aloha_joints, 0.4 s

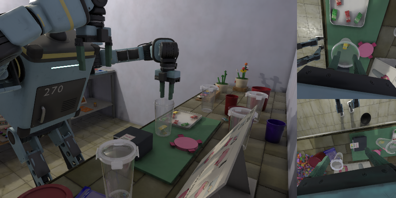R joints 132 24 -67 100 -69 116 -96, 423 -93 367, 0 0 -100, 0 100 0, 110. L joints 126 40 -91 93 97 -94 -50, 545 220 202, 1 0 -100, 98 -21 1, 37. Torso joints 406. Base. Camera 898 -572 450, -47 83 -29, 87 50 2
[2.205, 0.706, -1.597, 1.615, 1.699, -1.642, -0.871, 0.33, 2.310, 0.411, -1.170, 1.739, -1.208, 2.016, -1.679, 1.00, 0.406, 0.000, 0.000, 0.000]

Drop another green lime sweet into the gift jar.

[2.170, 0.800, -1.606, 1.503, 1.652, -1.628, -1.198, 0.32, 2.318, 0.411, -1.166, 1.735, -1.204, 2.021, -1.680, 1.00, 0.403, 0.000, 0.000, 0.000]
